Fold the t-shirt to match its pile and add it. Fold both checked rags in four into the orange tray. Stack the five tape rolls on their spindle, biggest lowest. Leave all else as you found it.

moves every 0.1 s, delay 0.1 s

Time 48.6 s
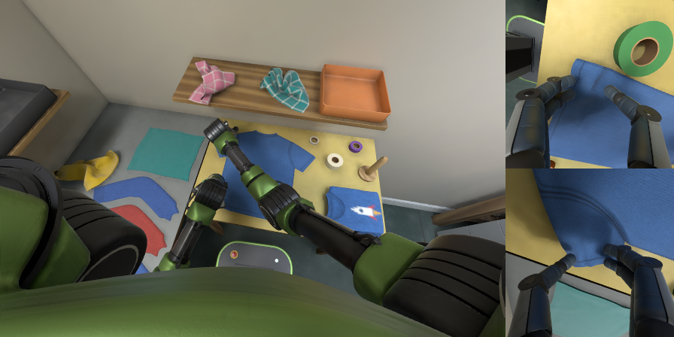C563 R466691380498599514521514403040t500471645i512528646m488528646e523637286 L467691316500600500487500599042t500530646i512471646m488471647e432650222

R545489471505511501500 L501489499500496500500
R546490471504511501500t500501500i500499500 L500490499500496500500t500498500
R545490471504511500500 L501490499500496500500t500499500
R545489471502513500500m500499500 L500490500500495500500i500501500m500501500
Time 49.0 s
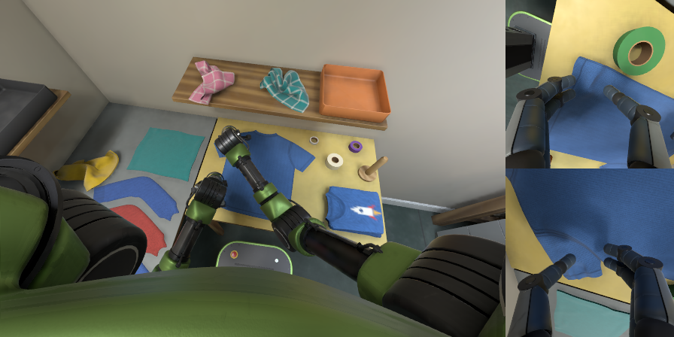C563 R479684372498598519508519402040t500471645i512528646m488528646e531643274 L465684316500600500484500599040t500529646i512472646m488472647e429646224

R545489472500515500500 L500490501500494500500
R545489473498517501500t500501500i500499500 L498490502500492500500
R545489473497517501500 L497490503500491500500
R546489473496517500500 L496491504500492501500
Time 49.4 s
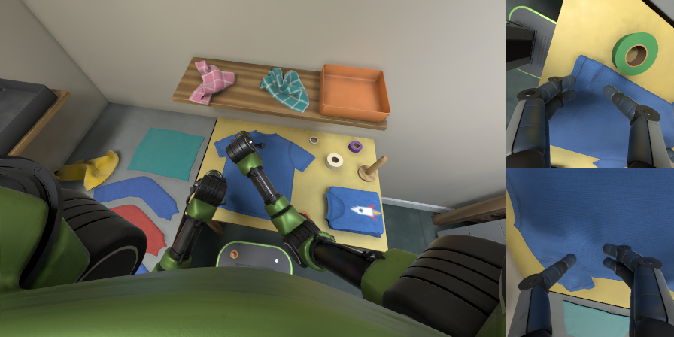C563 R493681363500598519491519402038t500472645i512527646m488527646e538648265 L465681317501600500476500597039t500529646i512472646m488473647e430647226

R546489473496517500500 L495491505500492501500
R546490474497516500500m500499500 L494491505500492501500t500499500i500501500m500501500
R546490474497516500500 L493491506500492500500
R546490474497516500500t500501500i500499500 L493491507500493500500t500498500
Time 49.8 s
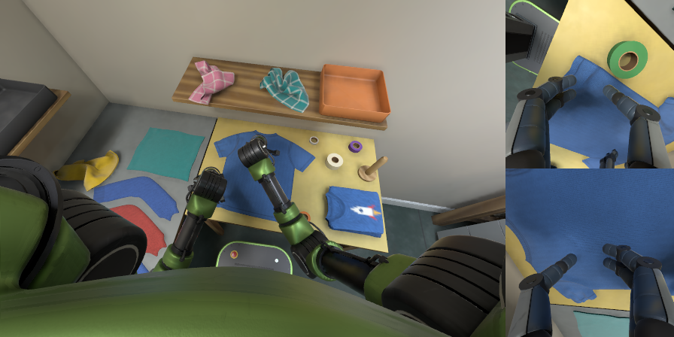C563 R508677354503599515473515405037t500472645i512527646m488527646e544650258 L463678319500600500467500595038t500528646i512473646m488473647e432648229

R546490474496516500500t500505499i500497499m500497499 L492492508500493500500t500499500
R546490474496516501500t500501500i500499500m500499500 L492493508500492500500i500501500m500501500
R546491475496517501500 L491495508500492500500
R546491475496518501500 L491496510500491501500
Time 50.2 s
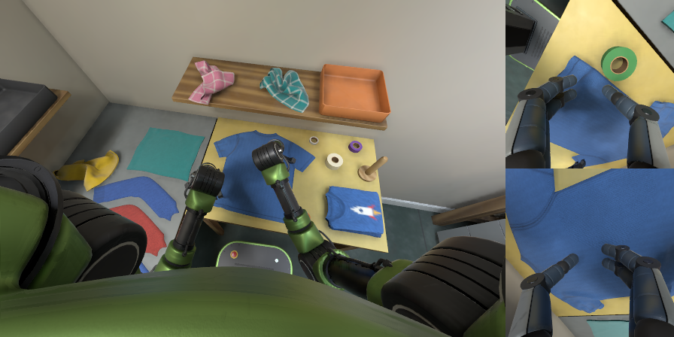C563 R523674346504599511457511411034t500474645i512525646m488525646e548652252 L460676322501600500459501591036t500527646i512474646m488474647e435649232

R546491475497518501500 L490497510500490501500
R547492475497518501500 L489498512500488501500
R547492475497518501500 L488499513501487500500
R547492475497518501500 L487500515501486500500i500501500
